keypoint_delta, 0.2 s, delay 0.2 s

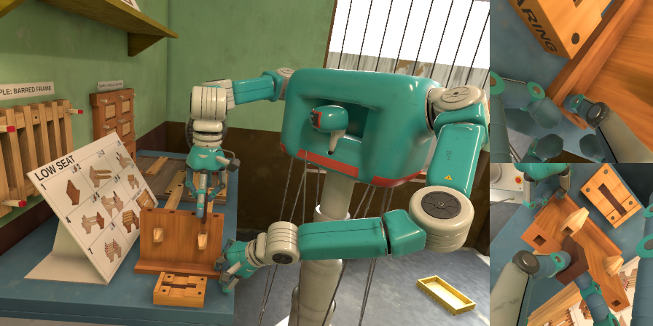R -64 283 597, 2 100 3, -100 2 -1, 6, tips 0 -10 122, 84 0 118, 0 9 123, -75 0 122. L -18 474 595, -62 68 41, -79 -52 -32, 5, tips 0 0 123, 19 0 91, 0 -19 91, -19 0 91. Base. Camera 505, 3 31 95, 99 -10 0

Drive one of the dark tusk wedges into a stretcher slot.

R500518502493499500506499500t500514492i501500499m500482489r500500500 L500502500505503502498498499t500499499i499500501m500499500r501500501 B500500500
